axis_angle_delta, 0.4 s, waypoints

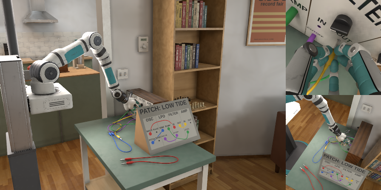R 715 186 129, 70 0 -71, -22 -95 -22, 17, tips 0 -16 146, 15 -5 147, 9 13 147, -9 15 147, -16 -7 147. Base. Camera -113 -1311 735, 48 83 -27, 86 -50 -1

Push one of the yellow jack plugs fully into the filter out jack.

position: 0.4 0.0 0.1; rotation: -0.48 -0.88 0.00 0.7; gripper: 1.9; thumb: 0.0 0.0 0.1; index: 0.0 0.0 0.0; middle: 0.0 0.0 0.0; ring: -0.7 -2.8 -1.3; little: 1.3 2.5 -1.4
base: 0.0 0.0 0.0
